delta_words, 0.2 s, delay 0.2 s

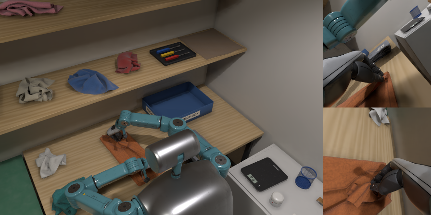R -209 1275 1188, 23 96 19, -96 20 18, 0, tips 16 37 125, 21 49 125, 4 45 124. L 41 1279 993, 31 92 24, -65 38 -66, 0, tips 14 -40 126, 21 -51 126, 4 -49 125. Base. Camera 1311, 3 65 76, 100 -4 0

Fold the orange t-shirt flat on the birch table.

R right 4 down 4 away 4 cw 1 open 1t504536481i497476487m501491493 L left 8 down 1 near 6t506460480i497525487m501510494 B500500500
